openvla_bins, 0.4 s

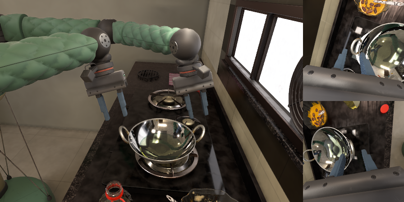R -107 39 607, 24 94 23, -97 23 5, 44. L 144 36 625, 24 94 24, -97 23 5, 34. Camera 499, 3 -88 -47

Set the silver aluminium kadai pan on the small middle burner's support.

128 128 128 128 128 128 103 129 129 127 128 129 127 80
